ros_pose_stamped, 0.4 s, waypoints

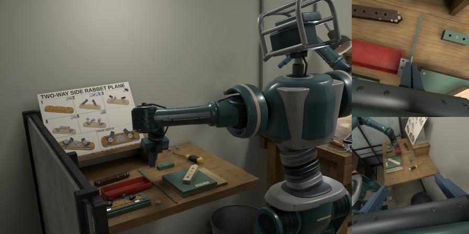R 466 -248 456, 14 81 -58, 99 -6 14, 110. L 441 404 92, 24 10 -97, 9 -99 -8, 2. Base. Camera -957 913 714, 88 -40 -27, -42 -90 -5
right_pose: {position: {x: 0.4656, y: -0.2485, z: 0.4557}, orientation: {x: -0.625, y: -0.631, z: -0.377, w: 0.265}}
right_gripper: {position: 0.1100}
left_pose: {position: {x: 0.4407, y: 0.4043, z: 0.0916}, orientation: {x: -0.991, y: -0.040, z: -0.121, w: 0.045}}
left_gripper: {position: 0.0016}
base: {forward: 0.0000, left: 0.0000, turn_left: 0.000}

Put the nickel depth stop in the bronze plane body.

right_pose: {position: {x: 0.4657, y: -0.2485, z: 0.4555}, orientation: {x: -0.625, y: -0.631, z: -0.376, w: 0.264}}
left_pose: {position: {x: 0.3825, y: 0.4755, z: 0.0869}, orientation: {x: -0.964, y: 0.244, z: -0.099, w: -0.047}}
left_gripper: {position: 0.0000}
base: {forward: -0.0002, left: 0.0000, turn_left: 0.000}
